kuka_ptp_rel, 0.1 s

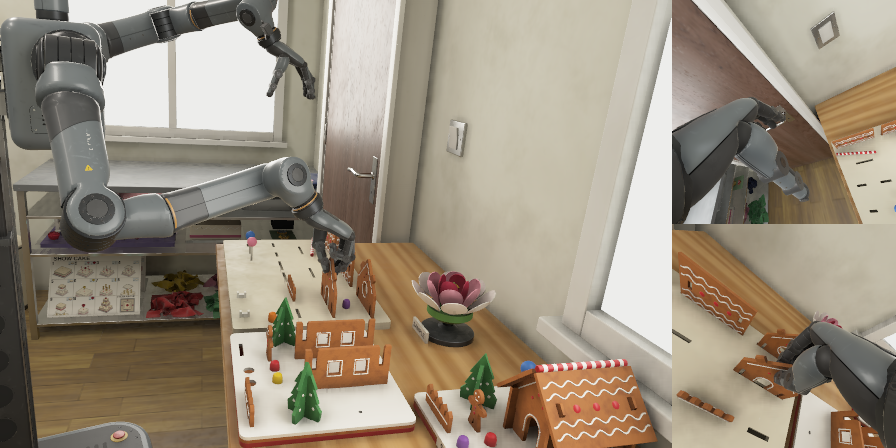R joints -4 37 -4 111 19 -68 31, 532 -397 105, 0 0 -100, 97 -25 0, 1, tips 17 37 123, 24 55 125, 6 55 125, -13 40 62. L joints 98 54 -70 88 -104 80 -124, 606 36 428, 0 0 -100, -100 0 0, 96, tips 17 13 122, 29 -106 123, 6 -107 125, -18 -107 121. Torso joints 770. Base. Camera 28 -1312 513, 46 84 -29, 88 -46 8

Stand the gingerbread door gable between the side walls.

R: PTP_REL {A1 0.10, A2 0.41, A3 0.57, A4 1.18, A5 0.59, A6 -1.31, A7 0.06}
R: GRIP(0.0)
R: SET_ring({ring_x -0.1, ring_y 0.0, ring_z -2.7})
